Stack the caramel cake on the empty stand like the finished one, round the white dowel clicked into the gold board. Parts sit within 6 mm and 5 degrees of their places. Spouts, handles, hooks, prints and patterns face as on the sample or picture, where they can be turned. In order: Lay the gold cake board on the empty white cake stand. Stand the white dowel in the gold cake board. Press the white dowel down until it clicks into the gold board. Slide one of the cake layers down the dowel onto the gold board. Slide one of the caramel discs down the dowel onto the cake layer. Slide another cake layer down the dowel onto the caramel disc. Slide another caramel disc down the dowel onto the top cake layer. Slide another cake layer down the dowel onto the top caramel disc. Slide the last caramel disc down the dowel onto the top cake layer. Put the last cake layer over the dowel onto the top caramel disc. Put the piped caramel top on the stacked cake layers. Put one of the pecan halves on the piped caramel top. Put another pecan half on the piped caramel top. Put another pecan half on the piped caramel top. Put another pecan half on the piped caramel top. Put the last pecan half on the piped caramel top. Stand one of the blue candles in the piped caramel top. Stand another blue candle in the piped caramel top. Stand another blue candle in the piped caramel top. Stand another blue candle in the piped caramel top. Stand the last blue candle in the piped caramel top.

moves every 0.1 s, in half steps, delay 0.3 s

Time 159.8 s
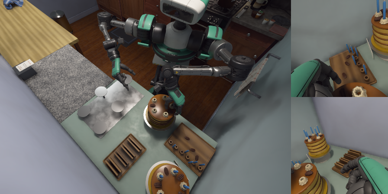C561 R479655361570565471464497407060t515495624i515598625m506544574r490540566l478539560e430641479 L537666321485597480421500561027t515482625i515424626m507457574r490459564l478460558e608616353

L540520455504486499500e512478511
L539530457504486499500l501501501e513498502
L537536458503488497500e509514495
L537542458501488499500
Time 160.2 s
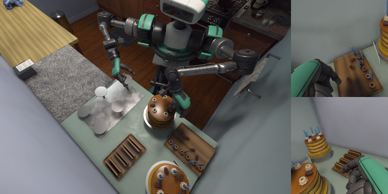C561 R479655361570565471464497407060t515495624i515598625m506544574r490540566l478539560e430641479 L545665314487598482416499554027t515482625i515424626m507457574r490460566l478461559e611610356

L543552453501488499500
L549562444503486497500
L554574440504484496500
L554580438503482497500
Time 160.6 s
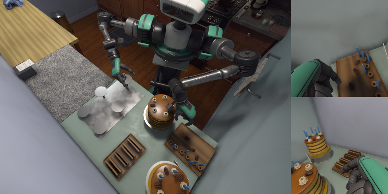C561 R479655361570565471464497407060t515495624i515598625m506544574r490540566l478539560e430641479 L553674304490598483411499546027t515482625i515424626m507457574r490460566l479461560e614614354

L553582439503482497500
L552584442503482497500
L549582444503482497500
L545578448503484497500
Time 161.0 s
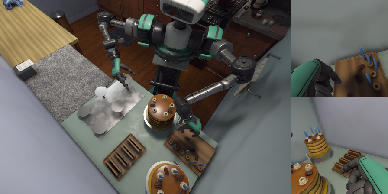C561 R479655361570565471464497407060t515495624i515598625m506544574r490540566l478539560e430641479 L564690292494599486406499535027t515482625i515424626m507457574r490460566l479461560e614624351

L536566456504486499500
L526548469503488500500
L515528481503492500500
L507512493500496500500
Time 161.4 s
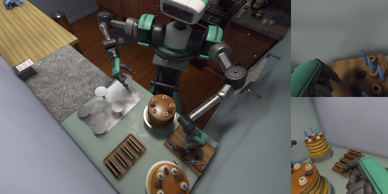C561 R479655361570565471464497407060t515495624i515598625m506544574r490540566l478539560e430641479 L574706281497599489403500524027t515482625i515424626m507457574r490460566l479461560e610635349

hold
L500498500
hold
hold
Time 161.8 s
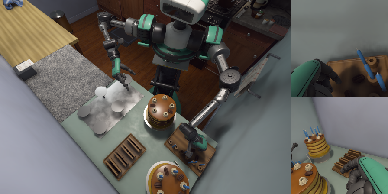C561 R479655361570565471464497407060t515495624i515598625m506544574r490540566l478539560e430641479 L576710279497599490402500520027t515482625i515424626m507457574r490460566l479461560e608638349

L499510501500504500500
L499520501500508500500
L501530501500508500500
L500534500500506500500t500497500i500505500e494510500
L500530500t500491500i500507500
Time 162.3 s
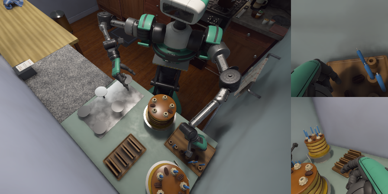C561 R479655361570565471464497407060t515495624i515598625m506544574r490540566l478539560e430641479 L576712279497599489402500522027t515482625i515424626m507457574r490460566l479461560e608639349

L500516500t500495500i500508500
L501506501t500495500i500506500m499500501
L501504501500500500500t501500500i500504499
Lt501495499i501507498m500500499r500500499l500499499
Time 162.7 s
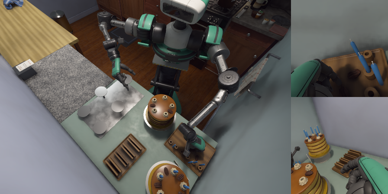C561 R479655361570565471464497407060t515495624i515598625m506544574r490540566l478539560e430641479 L576718279497599490403500525019t515477625i515429626m507457574r490460566l479461560e607641349

Lt501494499i501507498m500500497r500500497l500500497
Lt500494499
Lm500500497r500500497l501500497
L500498500m500500497r500500497
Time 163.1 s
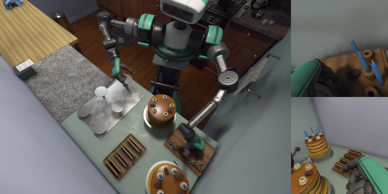C561 R479655362570565471464497407060t515495624i515598625m506544574r490540566l478539560e430641479 L576718279497599489403500525017t515476625i515432625m506457574r490460565l479461559e607641349

L500494500m500500497r500499498l500499498
L500490500
L500488500
L500490500
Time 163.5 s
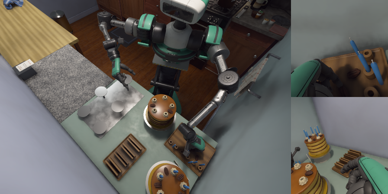C561 R479655362570565471464497407060t515495624i515598625m506544574r490540566l478539560e430641479 L576718279497599489403500525017t515476625i515433625m506456569r490460561l479461556e607640349

Lm500500499r499499499
hold
hold
L501488501
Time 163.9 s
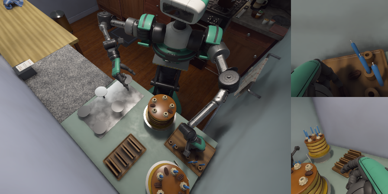C561 R479655362570565471464497407060t515495624i515598625m506544574r490540566l478539560e430641479 L576716279497599489403500525017t515476625i515433625m506457568r490459561l479460555e608640349

L500472503500502500500
L497452511500508500500
L492436524500516500500
L484422536500524500500e545444511
L476414548500530500500e546438515
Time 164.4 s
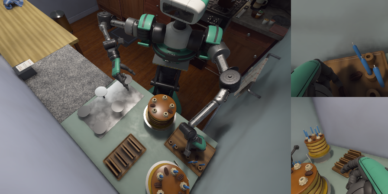C561 R479655361570565471464497407060t515495624i515598625m506544574r490540566l478539560e430641479 L576712279497599489404500526017t515476625i515433625m506457567r490458560l478460555e610637349

L469410558501532499500e539442516
L460410563501532499500e534446520
L454414566500532500500
L451422571501530499500
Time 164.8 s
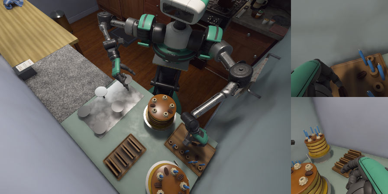C561 R479655361570565471464497407060t515495624i515598625m506544574r490540566l478539560e430641479 L572696287495599490410500543017t515476625i515433625m506457567r490458560l478460555e619625352

L447424572503530500500
L444430572501530501500
L444438569501528501500e496464514
L447446567501526499500
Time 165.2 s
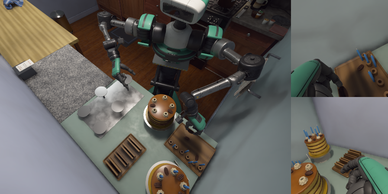C561 R479655361570565471464497407060t515495624i515598625m506544574r490540566l478539560e430641479 L562679301494599491422501562017t515476625i515433625m506457567r490458560l478460555e623616355

L450456561501524499500
L451462556501522501500
L449468554501522501500
L448474558500524500500
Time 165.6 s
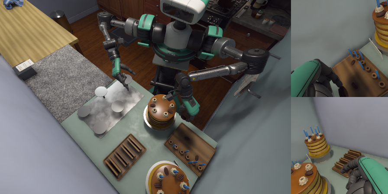C561 R479655362570565471464497407060t515495624i515598625m506544574r490540566l478539560e430641479 L551666316493599492436501577017t515476625i515433625m506457567r490458560l478460555e621610358

L442480564500526500500e467480505
L434486565500526500500e460482504
L429500564501528501500t501494499i500505499l500500499e453488502
L430514560503528500500e452496498
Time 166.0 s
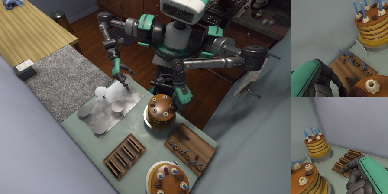C561 R479655361570565471464497407060t515495624i515598625m506544574r490540566l478539560e430641479 L540660328491599494449501586017t515476625i515433625m506457567r490458560l478460555e616606358

L447520545500522500500e460500498
L463518528500516500500
L482514513
L494504505
